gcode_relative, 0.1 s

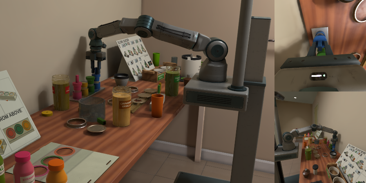R 748 -6 117, 0 -1 -100, -100 5 -1, 28. Base. Camera -125 1772 569, 31 -91 -28, -94 -33 3

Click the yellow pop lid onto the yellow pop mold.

G91 G1 X0.0 Y0.9 Z18.4
